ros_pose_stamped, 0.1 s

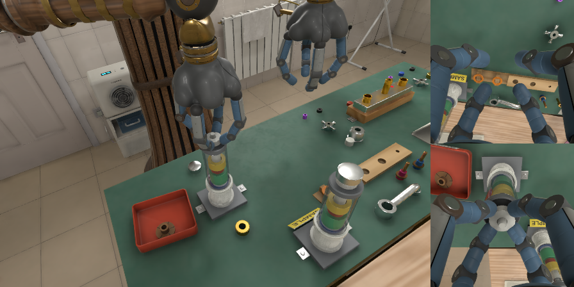R 720 8 232, 0 0 -100, 57 82 0, 27, tips 0 -23 178, 23 0 178, 0 23 178, -24 0 177. L 631 293 257, 0 0 -100, -92 39 0, 52, tips 0 36 179, 36 0 179, 0 -35 179, -36 0 179. Base. Camera 1146 -83 601, -73 16 -67, 30 95 -10
right_pose: {position: {x: 0.7203, y: 0.0082, z: 0.2324}, orientation: {x: 0.296, y: 0.955, z: 0.002, w: 0.000}}
right_gripper: {position: 0.0272}
right_thumb: {thumb_x: 0.0000, thumb_y: -0.0234, thumb_z: 0.1779}
right_index: {index_x: 0.0233, index_y: -0.0003, index_z: 0.1777}
right_middle: {middle_x: 0.0001, middle_y: 0.0234, middle_z: 0.1779}
right_ring: {ring_x: -0.0236, ring_y: -0.0003, ring_z: 0.1774}
left_pose: {position: {x: 0.6309, y: 0.2934, z: 0.2573}, orientation: {x: 0.552, y: -0.834, z: -0.001, w: 0.002}}
left_gripper: {position: 0.0515}
left_thumb: {thumb_x: 0.0000, thumb_y: 0.0359, thumb_z: 0.1789}
left_index: {index_x: 0.0355, index_y: -0.0003, index_z: 0.1790}
left_middle: {middle_x: 0.0004, middle_y: -0.0352, middle_z: 0.1786}
left_ring: {ring_x: -0.0355, ring_y: 0.0003, ring_z: 0.1787}
base: {forward: 0.0000, left: 0.0000, turn_left: 0.000}

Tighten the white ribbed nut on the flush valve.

right_pose: {position: {x: 0.7209, y: 0.0084, z: 0.2337}, orientation: {x: 0.480, y: 0.877, z: 0.001, w: 0.001}}
right_gripper: {position: 0.0125}
right_thumb: {thumb_x: 0.0000, thumb_y: -0.0111, thumb_z: 0.1716}
right_index: {index_x: 0.0044, index_y: 0.0004, index_z: 0.1673}
right_middle: {middle_x: -0.0003, middle_y: 0.0034, middle_z: 0.1674}
right_ring: {ring_x: -0.0055, ring_y: 0.0000, ring_z: 0.1678}
left_pose: {position: {x: 0.6309, y: 0.2934, z: 0.2576}, orientation: {x: 0.552, y: -0.834, z: -0.001, w: 0.002}}
left_thumb: {thumb_x: 0.0000, thumb_y: 0.0360, thumb_z: 0.1789}
left_index: {index_x: 0.0354, index_y: -0.0004, index_z: 0.1791}
left_middle: {middle_x: 0.0004, middle_y: -0.0350, middle_z: 0.1786}
left_ring: {ring_x: -0.0359, ring_y: 0.0003, ring_z: 0.1789}
